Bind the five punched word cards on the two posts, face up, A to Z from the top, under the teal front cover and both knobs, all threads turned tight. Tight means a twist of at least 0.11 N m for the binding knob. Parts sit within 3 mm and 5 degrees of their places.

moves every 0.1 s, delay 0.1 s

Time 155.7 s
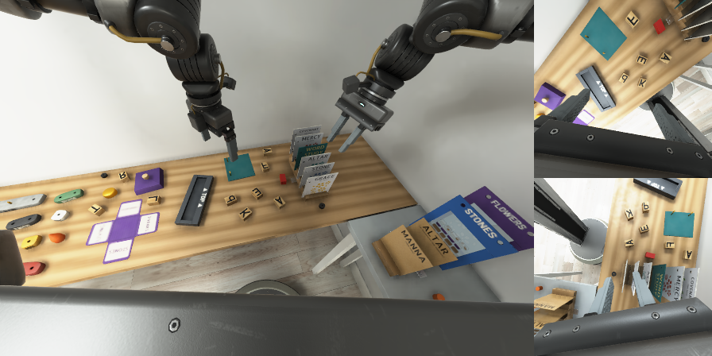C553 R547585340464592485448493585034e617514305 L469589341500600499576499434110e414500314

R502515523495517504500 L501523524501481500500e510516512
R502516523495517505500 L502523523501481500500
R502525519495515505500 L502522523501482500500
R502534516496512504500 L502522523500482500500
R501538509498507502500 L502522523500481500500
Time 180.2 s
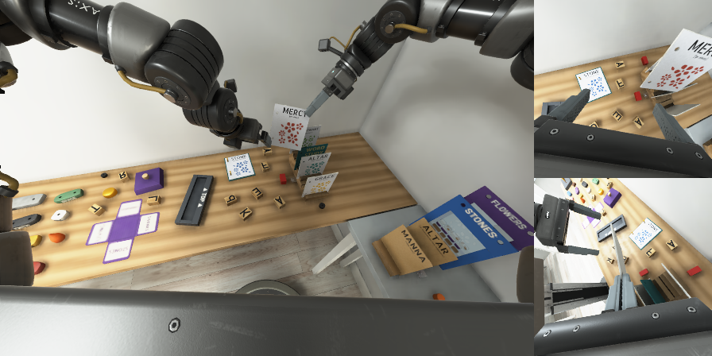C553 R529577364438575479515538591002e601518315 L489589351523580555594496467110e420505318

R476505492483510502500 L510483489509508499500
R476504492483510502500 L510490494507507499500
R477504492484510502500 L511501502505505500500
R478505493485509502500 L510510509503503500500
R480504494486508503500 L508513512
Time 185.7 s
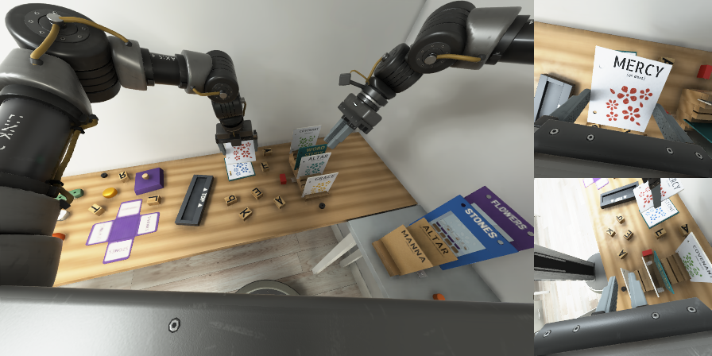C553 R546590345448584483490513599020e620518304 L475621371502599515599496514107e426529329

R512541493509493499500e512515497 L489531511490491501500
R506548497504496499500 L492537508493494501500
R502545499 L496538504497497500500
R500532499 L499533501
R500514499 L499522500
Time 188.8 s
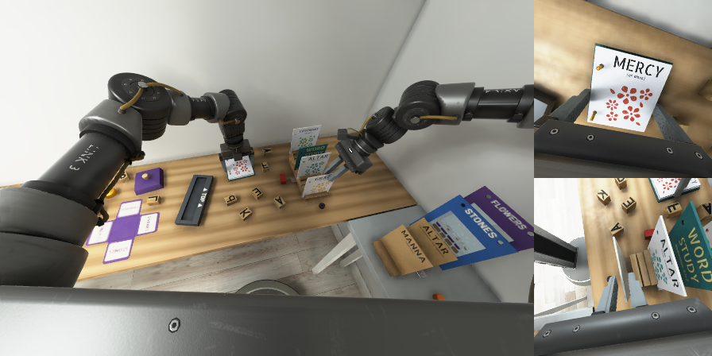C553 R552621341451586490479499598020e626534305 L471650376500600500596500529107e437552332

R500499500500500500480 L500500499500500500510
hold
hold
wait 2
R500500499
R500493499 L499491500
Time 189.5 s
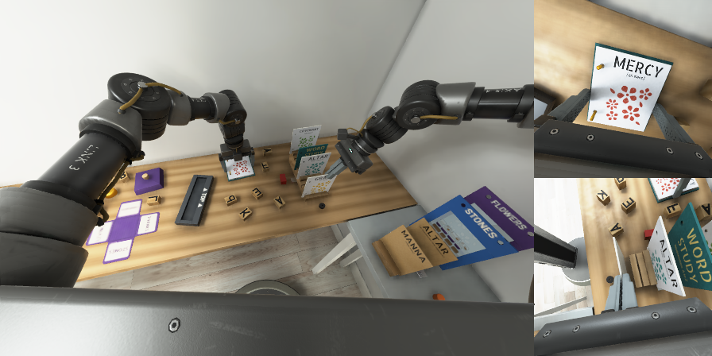C553 R552621341451586490479499598002e626533305 L471650376500600500596500529110e436552332

R500479499 L500477500e497480500
R500463499 L500463500501500500500
R499452498 L500454498501501500500
R499447499e499468488 L501450495503503500500
R500446500 L502450492507506499500
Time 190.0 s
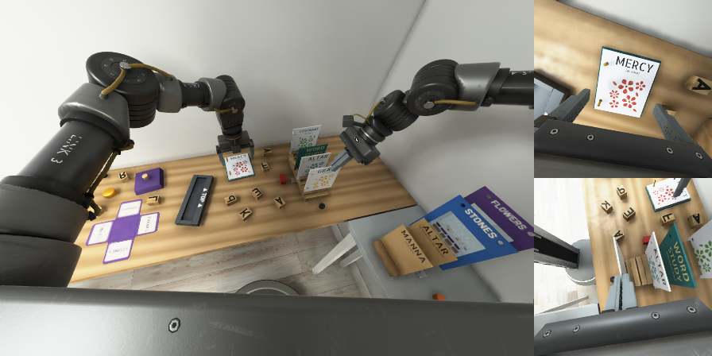C553 R552608341451586490479499598002e627526302 L471637376500600501596500528110e434542332

R500446500 L504457488510509499500
R499446500 L504465486512511499500
R493452502497502500500 L506470484513513499500
R484465506492506501500 L506472484513513499500
R476480511488509502500 L506472485513512498500e482477489
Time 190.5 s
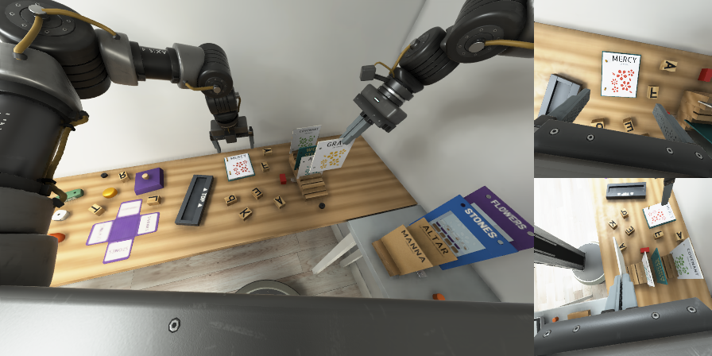C553 R552580341451586489480501598002e625511296 L472615370503598519599495511110e421525328

R472494513486511502500 L505473486512512498500e484476488
R471503513485511502500 L506472485512512499500e485478488
R471505512485512502500 L507471484513512499500e486481488
R471504512485512502500 L507471483513512499500e487482488
R471504512486512502500 L506472483513513499500e487483488
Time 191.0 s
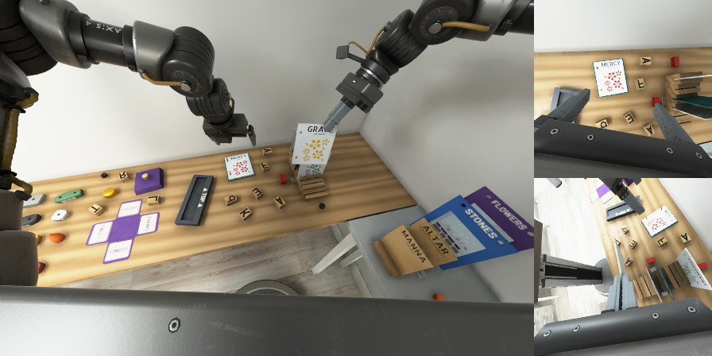C553 R538576347445581478498525597002e613513306 L476600361512591540599493488110e413514321

R471504513486512502500 L506471484513513499500e488483487
R471504513485512502500 L506471484513512499500e489483487
R471504513485512502500 L509472484513512498500e492485488
R470504513486512502500 L514475484513512498500
R471504513486512502500 L520486488510510499500
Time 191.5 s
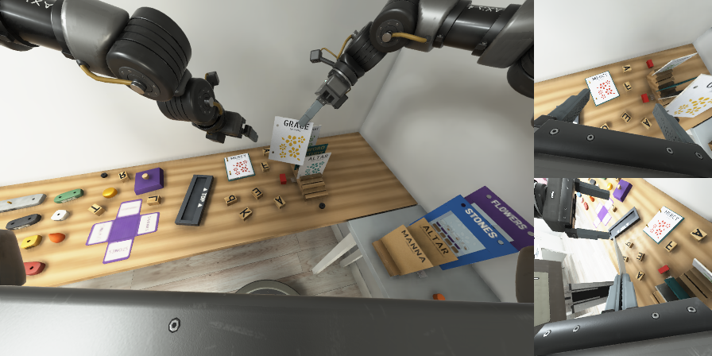C553 R523578354437572470516550585002e602522316 L480585353525578557593497465110e407505314

R471504513485512502500 L527499495506506500500
R474504513486511502500 L530511501503503500500
R477503512489509502500 L530516504
R484502508492507501500 L523515504
R491500503 L514511504
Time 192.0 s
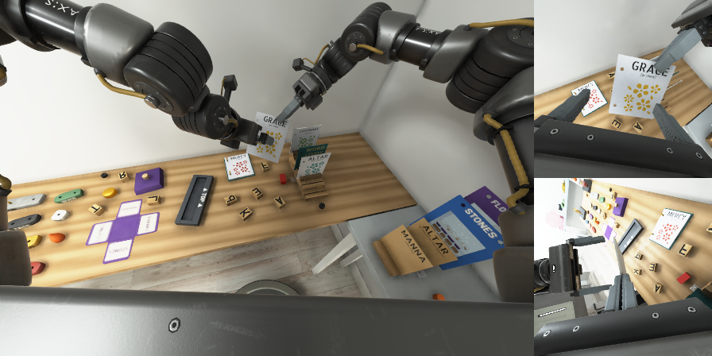C553 R508580360429562466530570565002e590531323 L492585350531572562589500455110e418505318

L506507504
L503504503
hold
hold
L500500500
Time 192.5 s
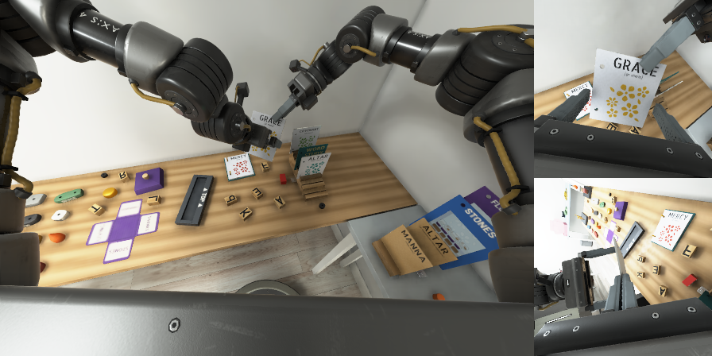C553 R506580361428561467532572562002e589532324 L497589352531572562589500455110e423508321

hold
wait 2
L500501500
L500502501
L500503501500499499500
L500504502
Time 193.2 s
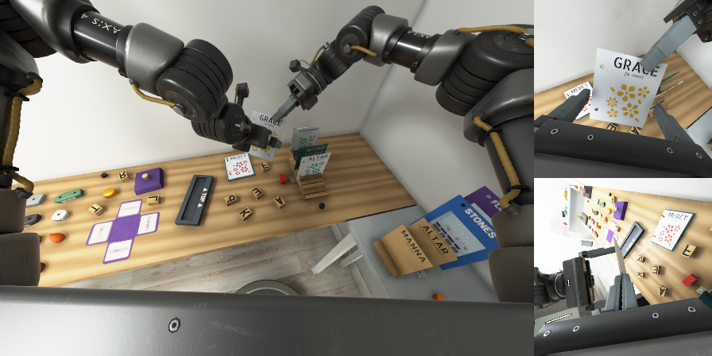C553 R506580361428561467531572562002e589532324 L497590353531572562589500455110e423509321

L501504503
L502503503
L502502502
hold
L500501500
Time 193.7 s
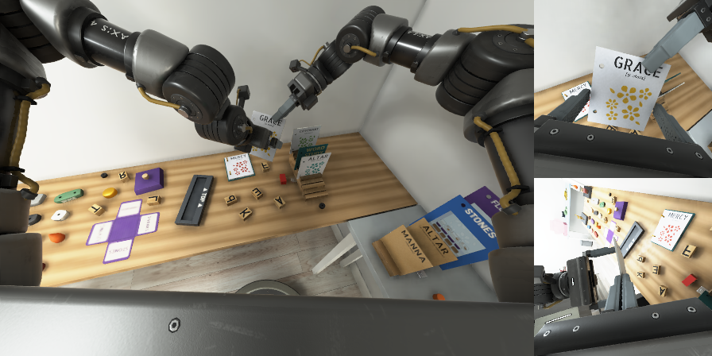C553 R506580361428561467531572562002e589532324 L497591354531572562590499456110e423511322

L499500500
hold
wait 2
L500500500500500500492
hold
hold
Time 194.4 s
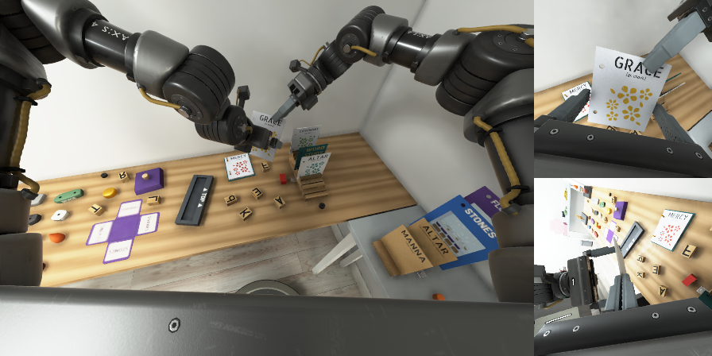C553 R506580361428561467531572562002e589532324 L497591354531572562590499456110e423511322

hold
R500500500500500500518
hold
hold
hold
hold
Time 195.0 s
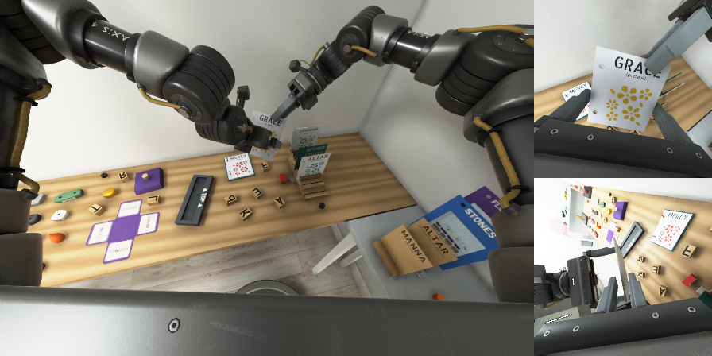C553 R506580362428561467531572562020e589532324 L497592354531572562590499456107e423511322

hold
R506495502 L498505497499500500500
R516486507 L492514492497498500500
R525484512503498500500 L487521495494495501500e500506503
R527489515508494499500 L485521505490491501500
R525498515512490499500 L485520513487488501500
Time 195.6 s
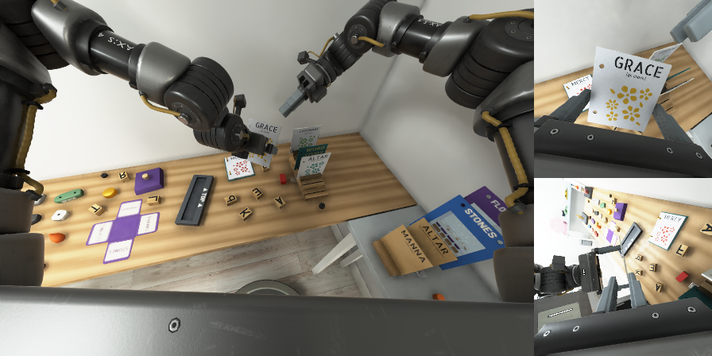C553 R513576365428561467530570565020e589528323 L494598353528575559592497460107e423513323

R521505514513489498500 L484520516486487501500
R518509513514489498500 L484520516487488502500
R517509512514488498500 L484519515487488502500
R517509511515488498500 L485518515487487501500
R517509512515489498500 L485518515486487501500
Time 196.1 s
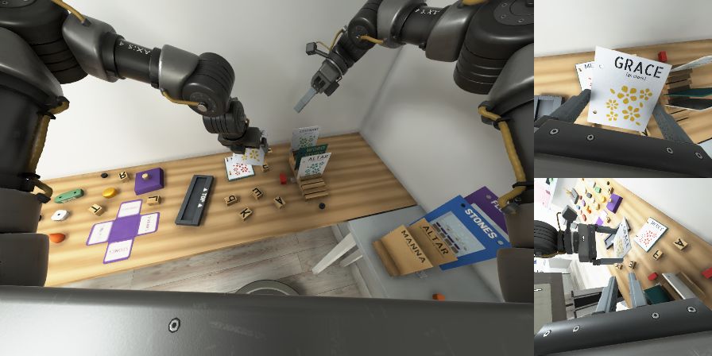C553 R524579372437571470517551584020e584521322 L485608361514589544598493483107e421519325

R517510512514489498500 L485519515486488501500
R517509513514489498500 L485518515487488501500
R517509513514489498500 L485518515487488502500
R517509513515489498500 L485518515487488502500
R517509513515489498500 L486518514487487502500
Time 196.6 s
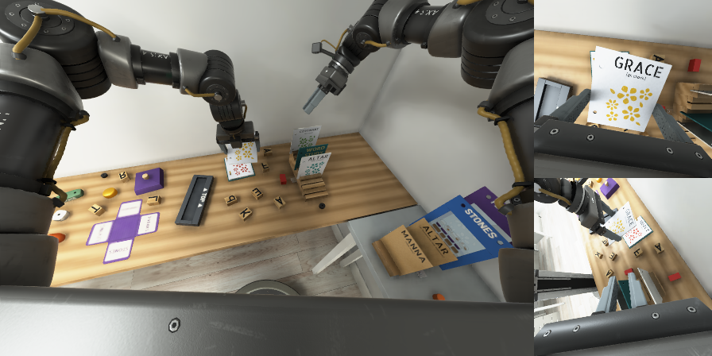C553 R533583379445580477499527596020e583519321 L478618369505597523600494507107e423526328

R517509512514489498500 L485518514487487501500
R516511512514489498500 L487522513488489501500
R515516512513489498500 L489530511490491501500
R512523510510492499500 L493536508493494501500
R506529506505496499500e503517506 L497538504
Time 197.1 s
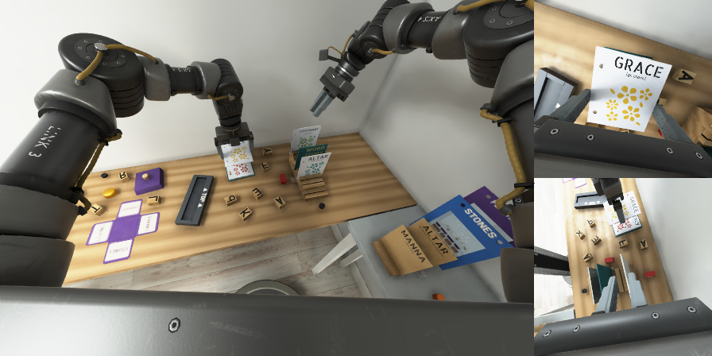C553 R541590385451586488480503598020e584519321 L471631375500600502596499527107e432537331

R502525501502499500500e502517505 L499532501500499500500
R499513499 L500523499
L499512500
R500499499
L500500500
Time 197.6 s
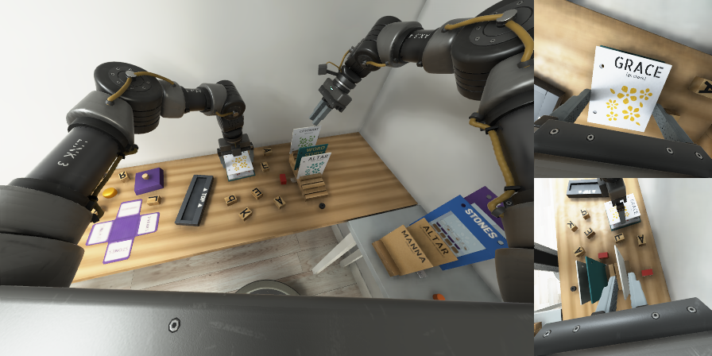C553 R542598386451587489478500598020e585524322 L471643376500600500596500529107e435548332

hold
hold
hold
R500501499 L500500499
R501503498 L500501499
R501504497 L500503499
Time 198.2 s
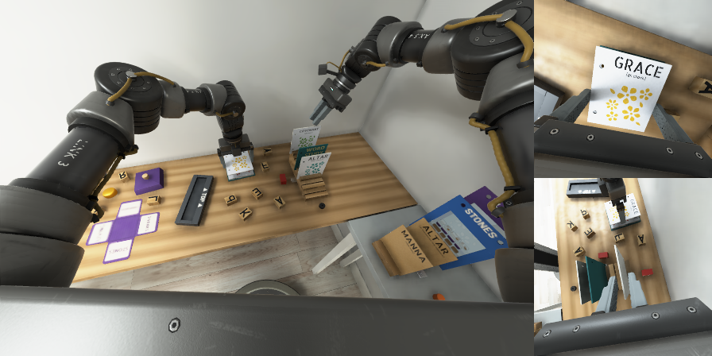C553 R542598386451587489478500598020e585524323 L471643376500600500596500529107e435548332

R501504498 L500504500
R501504498 L500504501
R501504498 L500504501
R500504499 L500503499
R500504500 L499503498
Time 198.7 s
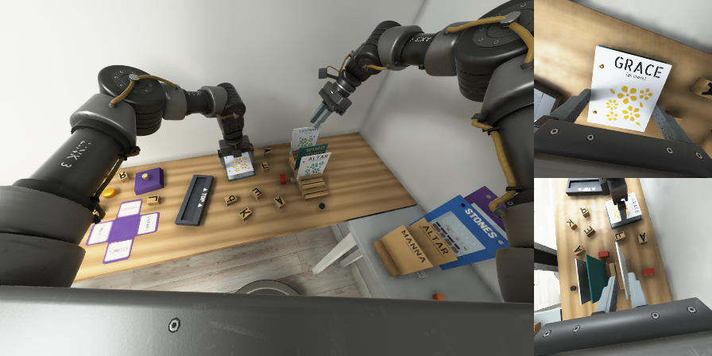C553 R543601385451587489478500598020e587525322 L471645376500600500596500529107e435549332

R500505500 L500503499
R500505500 L500503500
R500505500 L501502500
R500504500 L500503500
R500504499 L500503500
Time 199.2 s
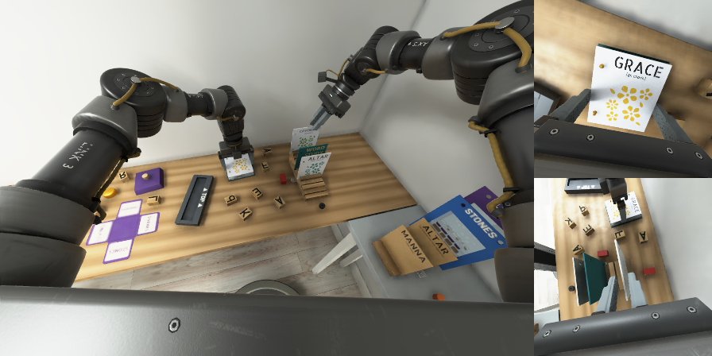C553 R543603385451587489478500598020e587526323 L471647376500600500596500529107e435550332

R500504499 L500504500
R500504500 L500504500
R500504500 L500504500
hold
hold
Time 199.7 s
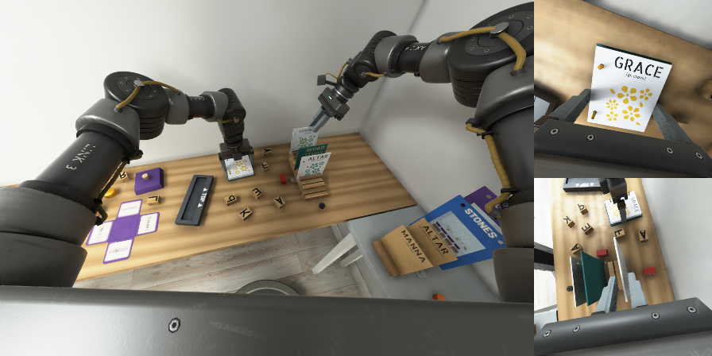C553 R543605385451587489478500598020e587528323 L470649376500600500596500529107e435552332

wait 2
R500500500
R500500500500500500480 L500500500500500501510
hold
L500500499500500500500
hold
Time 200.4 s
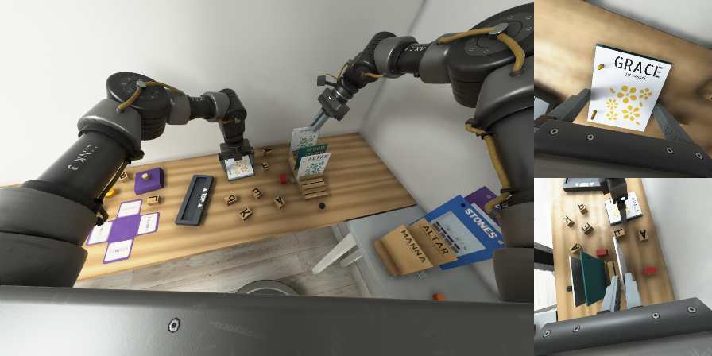C553 R543606385451587489478500598003e587528323 L471649376499600500596501529110e436552332

R500495499 L500494500
R500481499 L501479500e498482500
R500466499 L501463499
R500453498 L501452498501501500500
R499447498 L502449494503503500500
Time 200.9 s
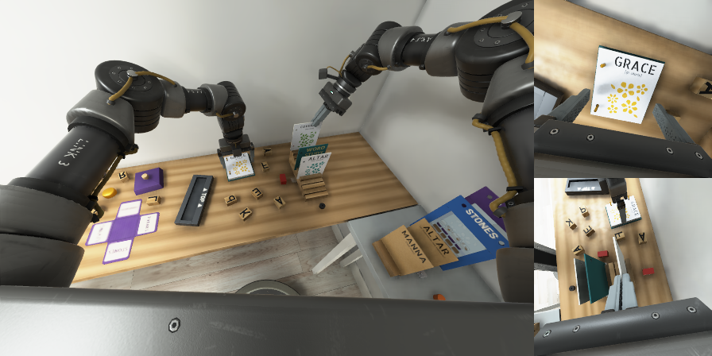C553 R543599385451587489478500598002e586524322 L471641375500600501596500529110e435545332

R499446499499500500500e488475493 L505452490507507499500
R496452497497502500500e485480495 L509457485510510499500
R488464493493506501500e486487497 L511464482513512499500
R482480487488509501500e490494499 L512470481513512499500
R479494485486511502500e493502502 L513471481513512499500
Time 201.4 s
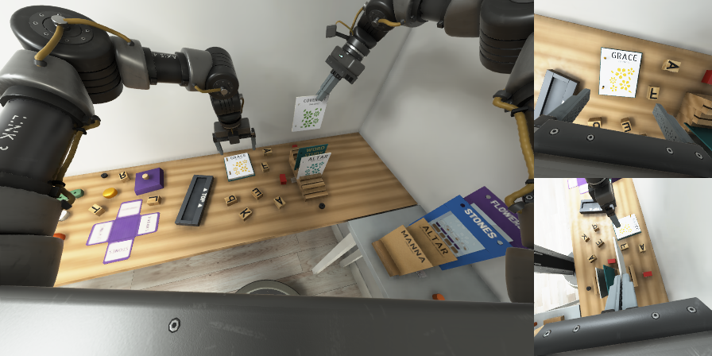C553 R541574383450586487482504598002e581512319 L474618370502599515599496515110e425528328

R478503485485511502500e496507504 L513471480513513499500
R478507485485511502500 L513471480513513498500
R477507485485511502500 L513471480513513498500
R477506485485512502500 L513470480514513499500
R477505485486512502500 L513471480514513499500e499477489
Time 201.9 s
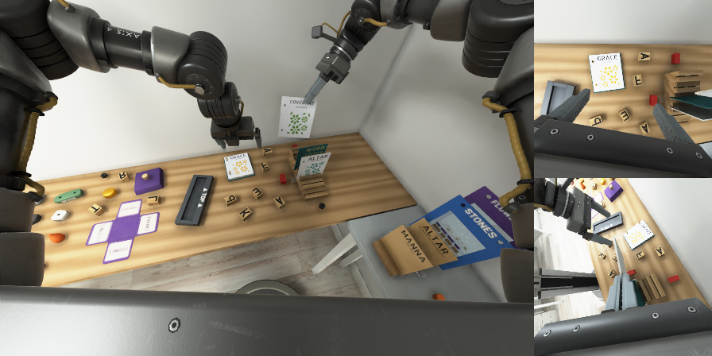C553 R529574376444579476501530595002e579515320 L481603360510592537599492491110e418516323

R478506485486512502500 L514470480513513499500e500476488
R478506485485512502500 L514470479513512499500e500477488
R477506485485511502500 L514470479513512499500e501479489
R477505486486511502500 L515474482513512498500e503482490
R477505486486511502500 L516482489512512499500
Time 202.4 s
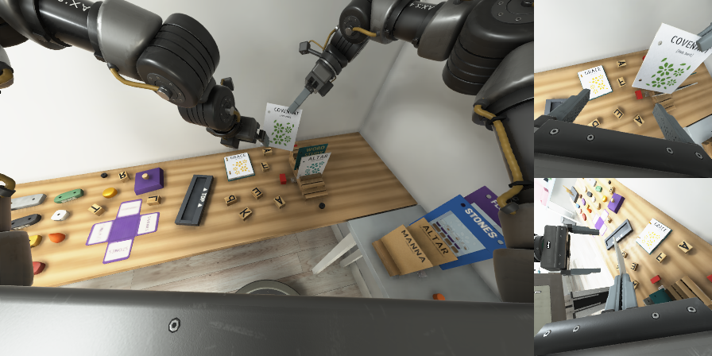C553 R517577368436570469519554582002e582523323 L488587349522580555594496467110e418504317

R478505487486511502500 L517494498510509499500
R481505489487510502500 L515508510505505499500
R486504492490508502500 L511518516
R492502496 L506517515500500500500
L504511509
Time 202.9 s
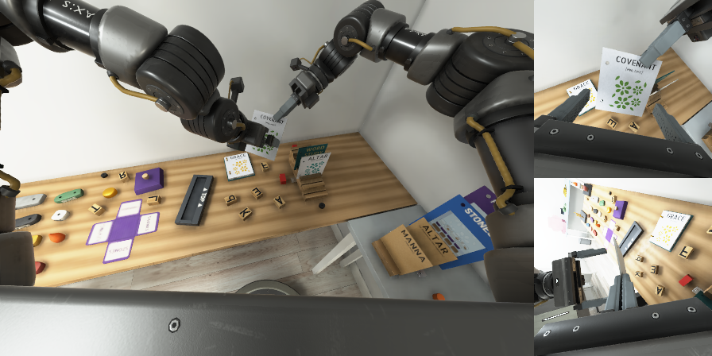C553 R507580362428561467531571563002e586534325 L495586350531572562589500455110e421506319

L502505503
L501502501
hold
hold
hold
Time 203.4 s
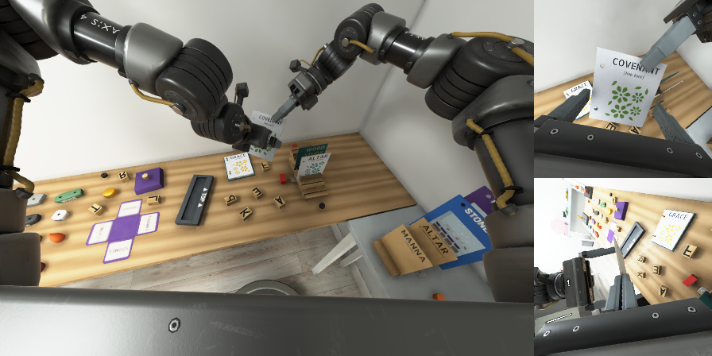C553 R506580362427560467531572562002e587535325 L497589352531572562589500455110e423510321

hold
hold
hold
hold
L500501501
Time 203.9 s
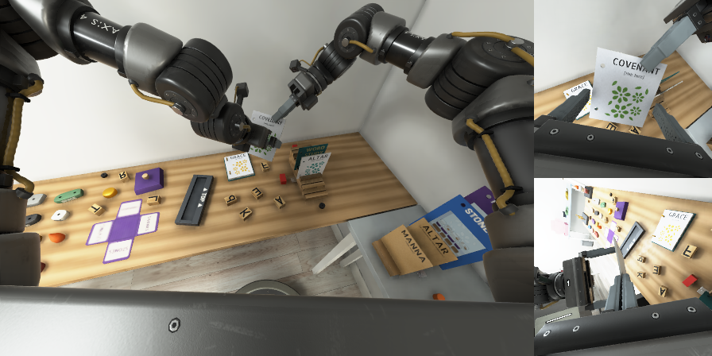C553 R506580361427560467531572562002e587535325 L496589352531572562589500455110e422509321

L500502502
L501503502
L501504503
L501504503
L501504503
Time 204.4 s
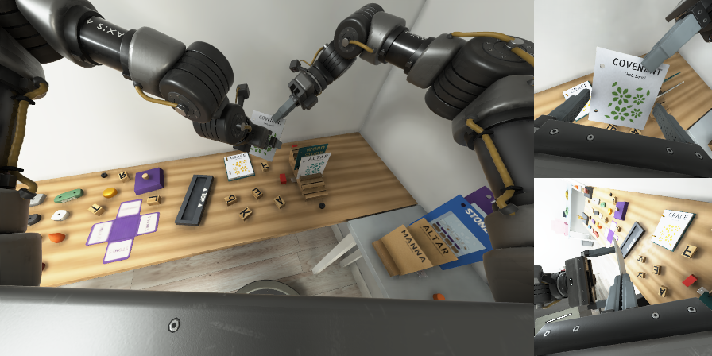C553 R506580361427560467531572562002e587535325 L497591353531572562589500455110e423511322

hold
hold
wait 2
L501500500500500501492
hold
L500500500500500500500
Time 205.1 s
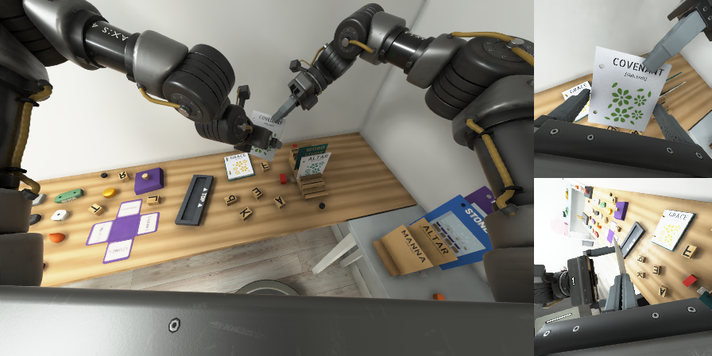C553 R506580361427560467531572562002e587535325 L497591354531572562589500455110e423512322

hold
R500500500500500500518
R500500500
hold
hold
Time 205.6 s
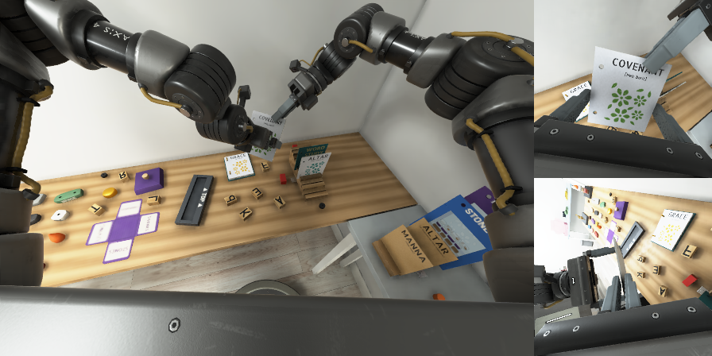C553 R506580361428560467531572562016e587535325 L497592354531572562589500455107e423512322

R501499500
R509492504 L496507496499499500500
R519485508 L490517492497497500500
R527487508505497499500 L486522497493494501500
R530496504510493498500 L485521508489490501500
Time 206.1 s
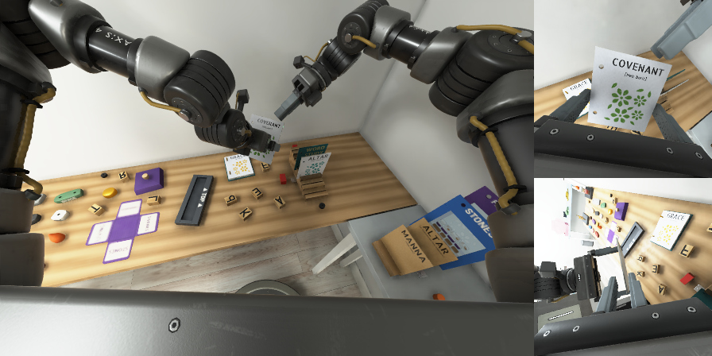C553 R510577363427560467531572562020e587532324 L495595353530573561590499457107e423513323

R528505500512490498500 L484520514487488501500
R523512497513488498500 L484519516486487501500e497508503
R521515496514488498500 L485519516486487501500
R520515496515488498500 L485519516486487501500
R521515495514489498500 L484519514487488501500
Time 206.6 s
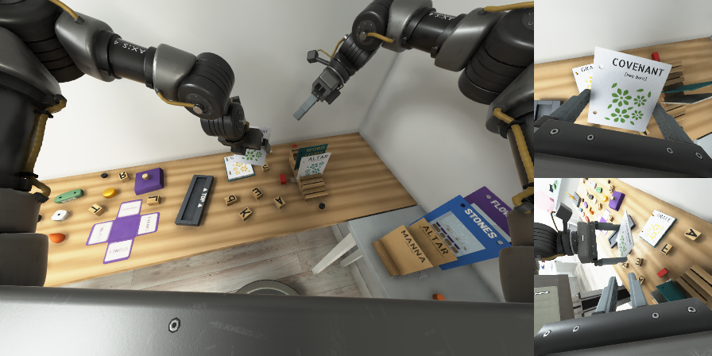C553 R523580363435569469520556580020e592525321 L487606359517586548597493477107e421519325

R521514496514489498500 L484518514487488501500
R521514496514489498500 L485518515487488501500
R520514496515488498500 L486518515487488501500
R521514496514489498500 L486518515487487501500
R521514496514489498500 L485518514487487502500
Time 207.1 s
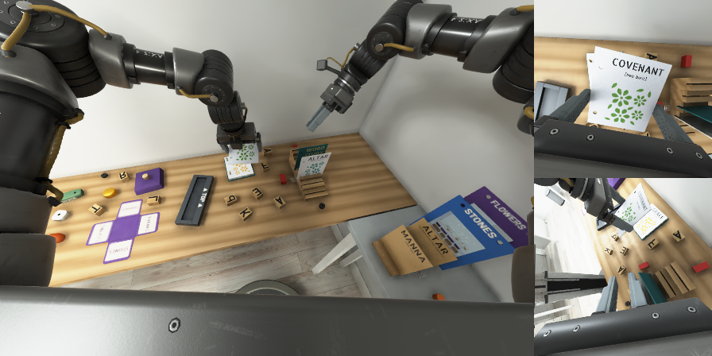C553 R534588361443579475504532595020e601523317 L479616367507596528600492501107e422526328

R520514497514489499500e517501492 L486518514487488502500
R520514497514489498500e518502491 L486519515487488501500
R520518497514489498500 L488525513488489501500
R518523497513489498500 L490532510491491501500
R512528498508493499500 L494536506495495501500
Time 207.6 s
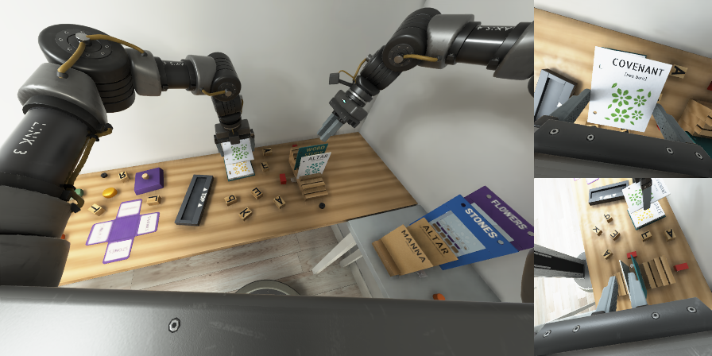C553 R545595360450585486485507599020e611522312 L472626374501600505597498524107e430536331

R506531499 L497537503
R501522500501500500500 L499530500
R500510500 L500521499
L500509500
L500502500
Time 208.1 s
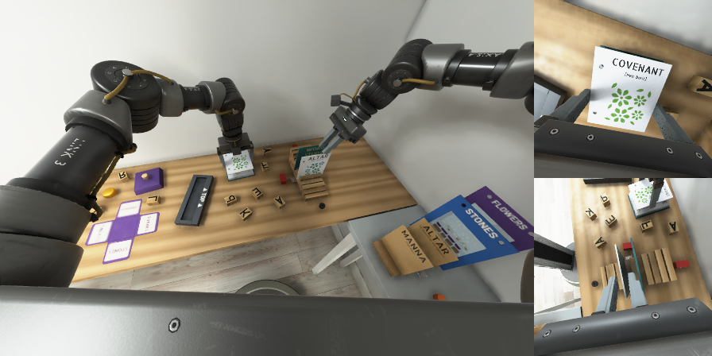C553 R548607359451587489479500598020e614528312 L471642375500600500596500528107e434548332

hold
hold
hold
R500501499 L500500499
R500502498 L500501499499500500500
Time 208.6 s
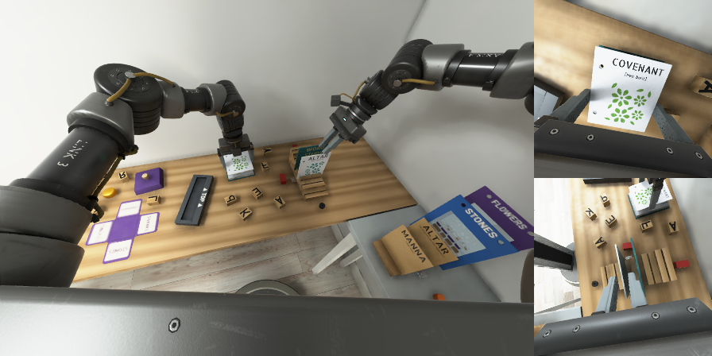C553 R548607359451587489479500598020e614528312 L471643376500600501596500528107e434548332

R500503498 L500502499
R500504498 L500503500
R501504499 L499503501
R501504499500499500500 L499503500
R500504499 L500502500
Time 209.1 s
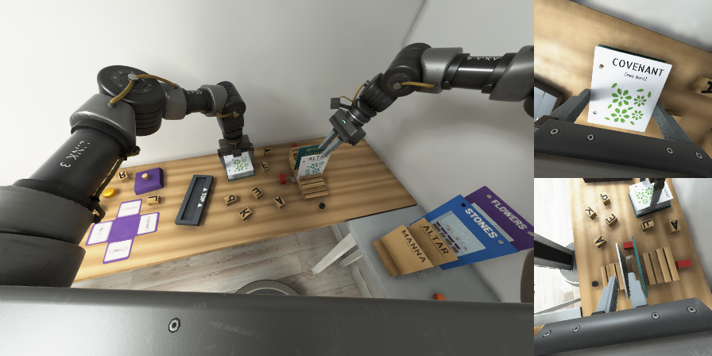C553 R548609358451587489479500598020e614529312 L471644376500600500596500528107e435549332

R500505499 L501502501
R500505499 L500503500
R500505500 L499503498
R500504500 L499503499
R500504500 L500502500
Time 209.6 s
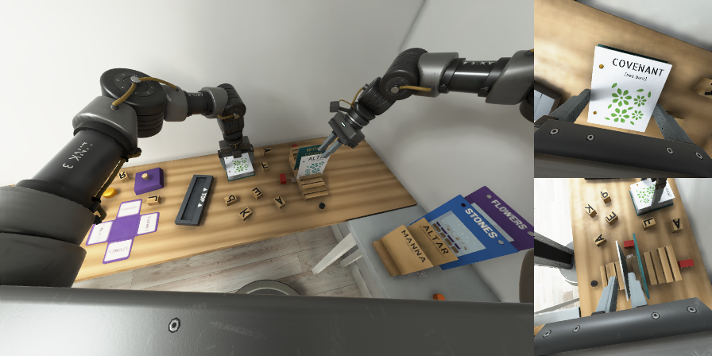C553 R548611358451587489478500598020e614530312 L470646375500600500596500528107e435550332

R500504500 L501503500
R500504500 L501503500
R500504500 L500503500
R500504499 L499503500
hold
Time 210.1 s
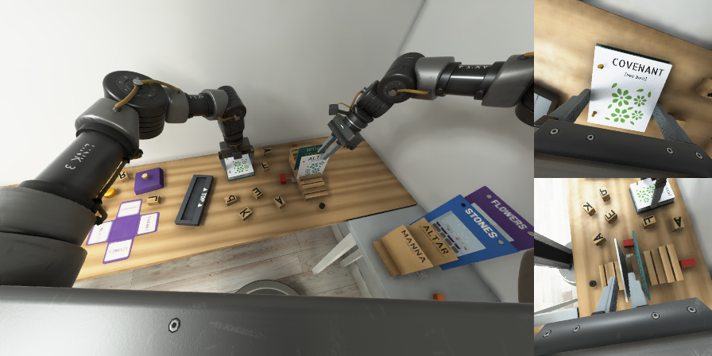C553 R548613358451587489478500598020e614532313 L471647376500600500596500528107e435551332

L500501500
R500500500
hold
hold
R500500500500500500480 L500500499500500500510
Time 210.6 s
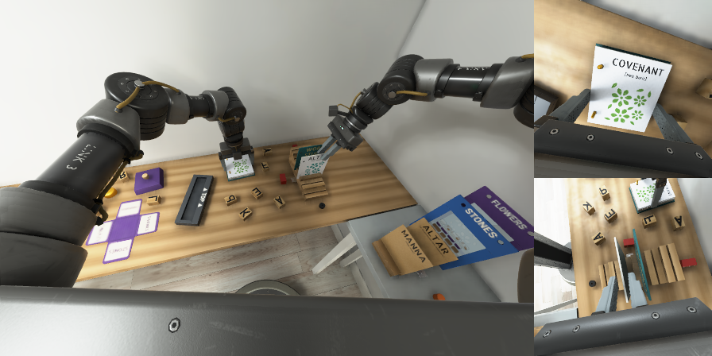C553 R548614358451587489478500598020e614532313 L471648376500600500596500528107e436552332

hold
hold
hold
hold
hold
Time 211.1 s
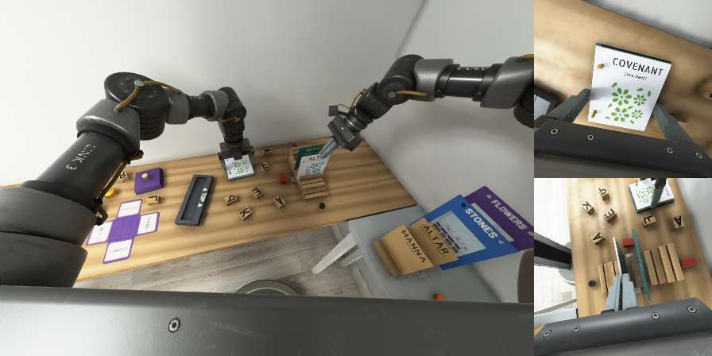C553 R548614358451587490478499598002e614532313 L471648375500600500596500528110e436552332

R500494498 L500493500
R500480498 L500478500
R500464499 L500462499e493471499
R500451499 L501450497502502500500e490462497
R499445499 L503448493504504500500e485461495
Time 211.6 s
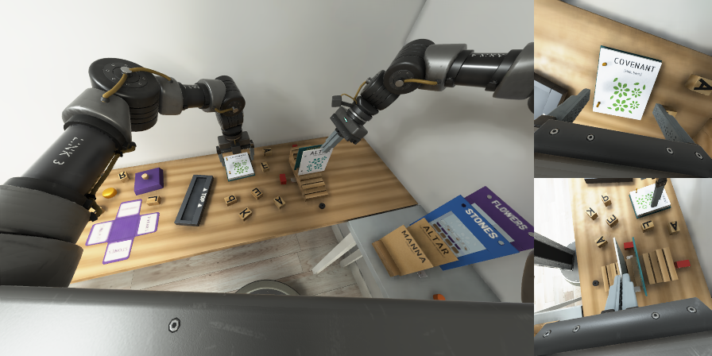C553 R548605358451587489478500598002e615528311 L471638375500600500596500528110e434546332

R499443499 L507451487508507499500e479462493
R497445500498501500500 L509457482511510499500
R492450500495504500500 L510462478513513499500
R484462501491507501500 L511466478514513498500
R478482502488509502500 L512468478514513498500
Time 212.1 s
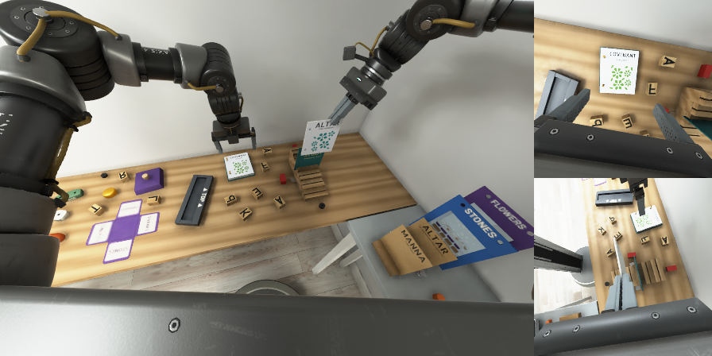C553 R546577358451586487482504598002e611512308 L475615367503598518599495511110e423527328

R473498502486511502500 L513469478514513499500
R473506502485512502500 L513468478514513499500
R473505502485513502500 L513467477514513499500
R473504501485513502500 L512467477514513499500e495473487
R471504501485512502500 L513467476514513499500
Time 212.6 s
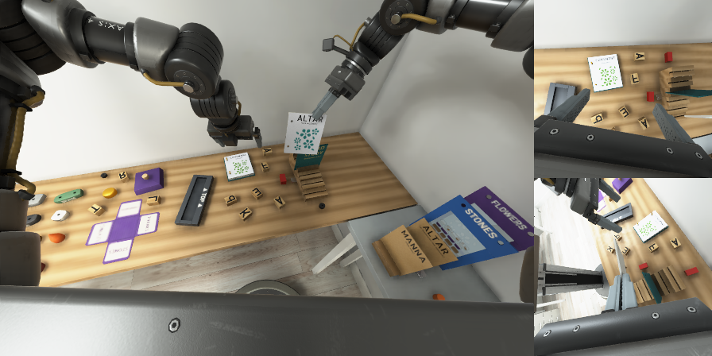C553 R533576359444579477502529596002e601515314 L481598356512590542599493486110e416515322

R472505502484512502500 L513467476514513499500
R472505503484512502500 L513467477513513498500
R472505503485513502500 L514468478514514498500
R472504502485513502500 L514476484513512499500
R473503502485512502500 L516494498510509500500
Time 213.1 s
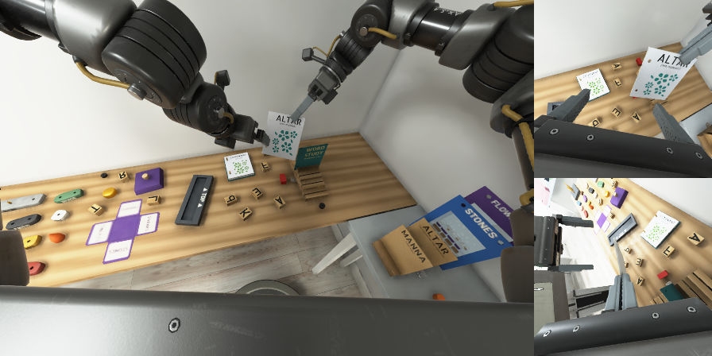C553 R518578360436570469520555581002e593525321 L488581344527576559592497462110e416502315

R474504503486512502500 L517510511506506500500
R476504504487511502500 L515521520
R482504503490508502500 L511522521e506522514
R491501501495504501500 L507518515e504517510
L504511508
